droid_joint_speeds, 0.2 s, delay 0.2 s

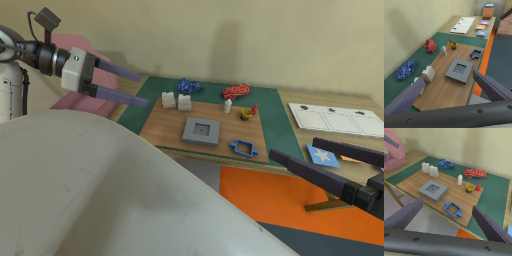R joints 38 46 -23 142 -106 77 20, 391 -63 252, 41 70 -59, 80 -58 -12, 128. L joints -35 44 81 135 -72 91 -20, 307 387 268, 68 -42 -60, -51 -86 1, 128. Torso joints 329. Base. Camera 130 46 511, 49 37 -79, 60 -80 0

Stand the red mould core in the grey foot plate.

[0.00, 0.00, 0.00, 0.00, 0.00, 0.00, 0.00, 0.00, 0.00, 0.00, 0.00, 0.00, 0.00, 0.00, 0.00, 0.00, 0.000, 0.000, 0.000, 0.41]
